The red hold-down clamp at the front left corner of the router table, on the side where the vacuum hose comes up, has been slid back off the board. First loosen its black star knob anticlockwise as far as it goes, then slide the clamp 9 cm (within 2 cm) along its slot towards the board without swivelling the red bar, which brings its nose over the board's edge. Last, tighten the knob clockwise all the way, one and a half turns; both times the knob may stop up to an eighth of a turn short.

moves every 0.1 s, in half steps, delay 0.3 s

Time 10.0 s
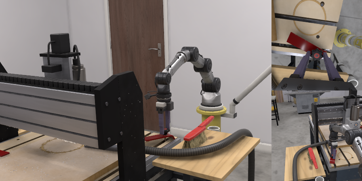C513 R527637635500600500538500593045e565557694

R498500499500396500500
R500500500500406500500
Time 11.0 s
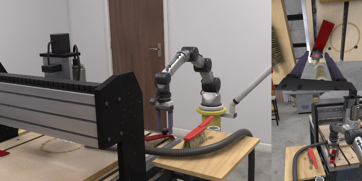C513 R527637635501600500430501571055e565557694

R500498500502584501500
R501500498500588500500
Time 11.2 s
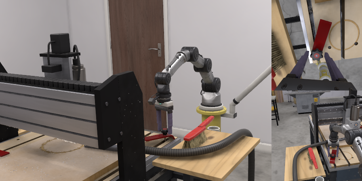C513 R527637635501600499445501584055e565557694

R500500500500590500500
R500500500500592500500
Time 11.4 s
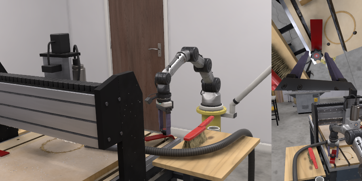C513 R527637635500600500474500597055e565557694

R500500500500592500500
R500500500500590500500
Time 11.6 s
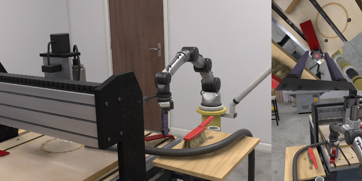C513 R527637634500600500508500600055e565557694

R500500500500588500500
R500500500500580500500
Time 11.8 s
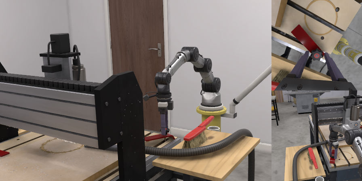C513 R527637634500600500542500591055e565557694

R500500500500566500500
R500500500500538500500
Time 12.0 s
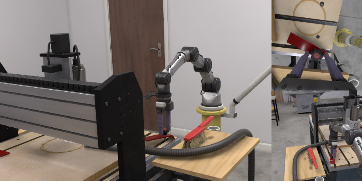C513 R527637634500600500569500572055e565557694

hold
hold
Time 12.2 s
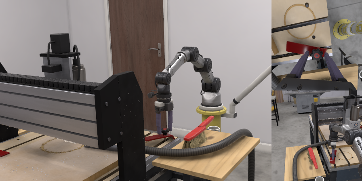C513 R527637634500600500585500552055e565557694

R500500500500500500460
R500500500500500500460
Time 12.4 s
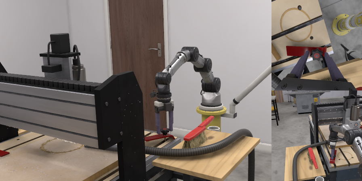C513 R527637634500600500588500547055e565557694

R500500500500500500460
R500500500500500500490
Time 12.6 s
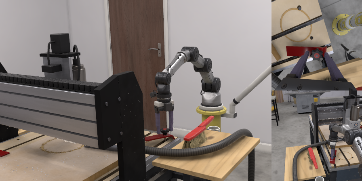C513 R527637634500600500588500547054e565557694

R500500500500494500490
R500500500500470500490
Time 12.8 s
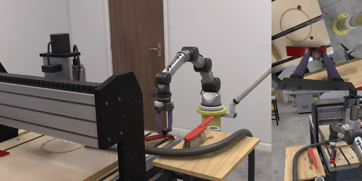C513 R527637634500600500588500547045e565557694

R500500500500442500500
R500500500500422500500
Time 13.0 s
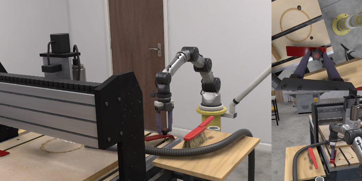C513 R527637634500600500587500549045e565557694

R500500500500410500500
R500500500500404500500
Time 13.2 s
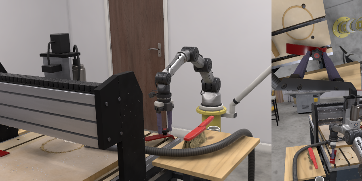C513 R527637634500600500580500560045e565557694

R500500500500402500500
R500500500500402500500
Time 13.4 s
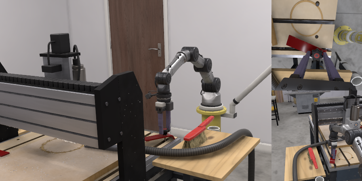C513 R527637634500600500549500587045e565557694

R500500500500402500500
R500500500500404500500
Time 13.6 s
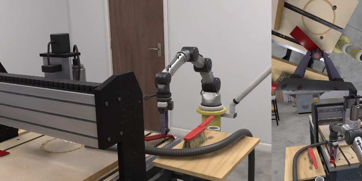C513 R527637634500600500523500597045e565557694

R500500500500408500500
R500500500500430500500
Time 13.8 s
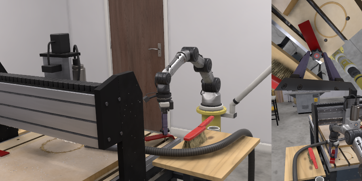C513 R527637634500600500477500597045e565557694

R500500500500454500500
R500500500500474500500
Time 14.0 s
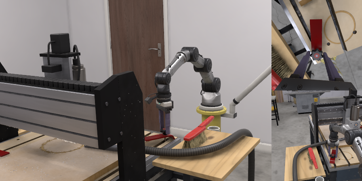C513 R527637634501600500452500588045e565557694

hold
hold
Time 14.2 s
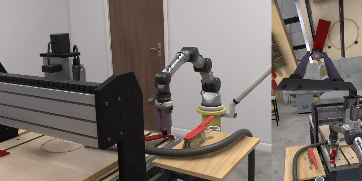C513 R527637634501600500433500574045e565557694

R496500494499500502500
R490500486499504502500
